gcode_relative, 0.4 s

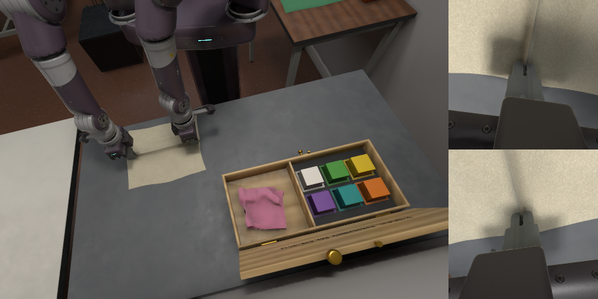R 440 -197 796, 0 0 -100, 95 30 0, 2. L 362 20 797, -1 1 -100, -95 -32 1, 2. Base. Camera 732 252 1475, -45 -15 -88, -13 99 -10

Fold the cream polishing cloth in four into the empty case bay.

T1 G91 G1 X-0.5 Y-0.3 Z61.5 A0.0 B0.0 C0.0 S4.6
T2 G91 G1 X-0.6 Y0.3 Z61.3 A0.0 B0.0 C0.0 S0.3
